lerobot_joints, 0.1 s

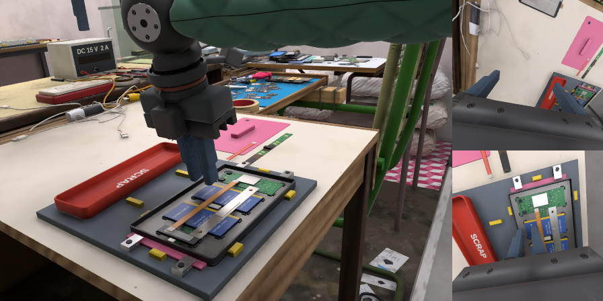R joints 89 22 -92 119 77 -91 103, 610 91 44, 18 -2 -98, -11 -99 0, 16. L joints 107 59 -94 99 100 -99 40, 778 400 235, 0 0 -100, 0 -100 0, 110. Torso joints 466. Camera 239 -161 253, 80 46 -37, 48 -88 -6
{"right_j1.pos": 89.1, "right_j2.pos": 21.6, "right_j3.pos": -92.1, "right_j4.pos": 118.6, "right_j5.pos": 77.2, "right_j6.pos": -90.8, "right_j7.pos": 103.2, "right_grip.pos": 14, "left_j1.pos": 107.0, "left_j2.pos": 58.9, "left_j3.pos": -94.3, "left_j4.pos": 98.7, "left_j5.pos": 99.9, "left_j6.pos": -98.6, "left_j7.pos": 40.2, "left_grip.pos": 100, "t1.pos": 466.3}

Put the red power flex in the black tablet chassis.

{"right_j1.pos": 89.0, "right_j2.pos": 20.2, "right_j3.pos": -92.2, "right_j4.pos": 111.3, "right_j5.pos": 76.8, "right_j6.pos": -89.3, "right_j7.pos": 97.5, "right_grip.pos": 14, "left_j1.pos": 106.8, "left_j2.pos": 59.0, "left_j3.pos": -94.4, "left_j4.pos": 99.0, "left_j5.pos": 99.8, "left_j6.pos": -98.3, "left_j7.pos": 40.3, "left_grip.pos": 100, "t1.pos": 469.2}
